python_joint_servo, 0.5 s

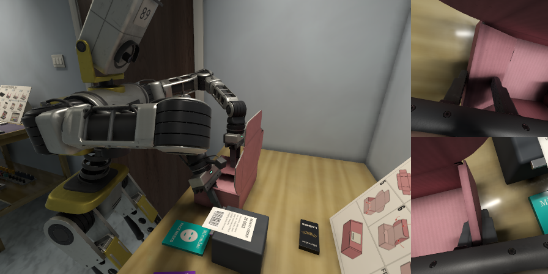R joints 98 16 -119 120 -119 80 -49, 387 -64 21, 43 -15 -89, -33 -94 0, 9. L joints 104 39 -115 105 99 -66 42, 439 140 66, 3 -12 -99, -33 -94 10, 42. Torso joints 353. Base. Camera 411 -591 436, -12 93 -34, 99 12 -1
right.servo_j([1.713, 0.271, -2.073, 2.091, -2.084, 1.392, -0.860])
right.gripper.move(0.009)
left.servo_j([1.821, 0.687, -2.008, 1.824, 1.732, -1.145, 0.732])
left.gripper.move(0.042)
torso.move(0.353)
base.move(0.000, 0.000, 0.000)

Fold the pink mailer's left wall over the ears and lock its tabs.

right.servo_j([1.699, 0.261, -2.089, 2.086, -2.109, 1.389, -0.844])
right.gripper.move(0.004)
left.servo_j([1.781, 0.733, -2.110, 2.010, 1.193, -0.946, 1.091])
left.gripper.move(0.026)
torso.move(0.352)
base.move(0.000, 0.000, 0.001)
